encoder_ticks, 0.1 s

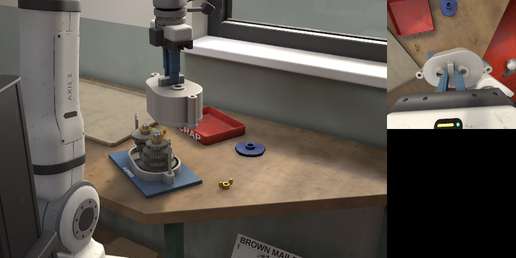R joints 14 3 105 0 73 36, 470 -101 232, 0 -1 -100, -77 -64 1, 14. Torso joints 342. Camera -571 -336 573, 90 16 -40, 18 -98 0
2203,2079,3239,2043,2873,2463,14,342

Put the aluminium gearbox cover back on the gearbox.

2160,2057,3260,2044,2876,2505,0,342
